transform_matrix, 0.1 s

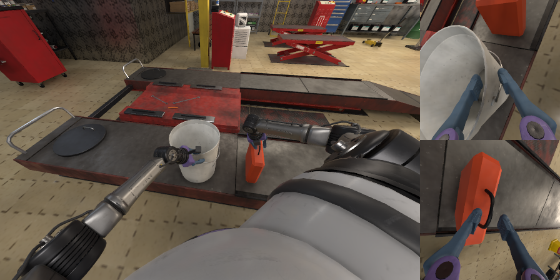R 367 -578 268, -13 -45 -88, -65 -64 42, 32. L 480 -248 297, 10 -71 -70, -96 12 -26, 32. Camera 105 -47 860, 56 -40 -72, -58 -81 0
right matrix: 0.752 -0.647 -0.129 0.367 -0.625 -0.637 -0.452 -0.578 0.210 0.420 -0.883 0.268; gripper: 0.032
left matrix: -0.270 -0.958 0.095 0.480 -0.693 0.125 -0.710 -0.248 0.668 -0.258 -0.698 0.297; gripper: 0.032

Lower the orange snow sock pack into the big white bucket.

right matrix: 0.752 -0.647 -0.126 0.367 -0.624 -0.637 -0.452 -0.579 0.212 0.419 -0.883 0.266
left matrix: -0.270 -0.958 0.099 0.481 -0.694 0.122 -0.710 -0.250 0.668 -0.260 -0.697 0.295
